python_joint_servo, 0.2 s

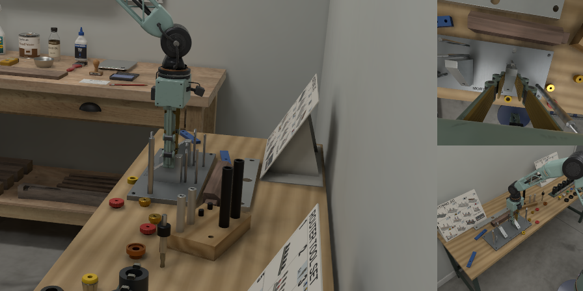R joints -14 33 100 0 47 13, 773 183 936, 0 0 -100, 2 -100 0, 32. Torso joints 13. Camera 1131 -1585 1558, -12 95 -30, 99 14 6
arm.servo_j([-0.242, 0.575, 1.745, -0.002, 0.823, 0.227])
arm.gripper.move(0.032)
torso.move(0.013)

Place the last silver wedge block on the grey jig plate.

arm.servo_j([-0.244, 0.577, 1.742, -0.006, 0.829, 0.231])
arm.gripper.move(0.041)
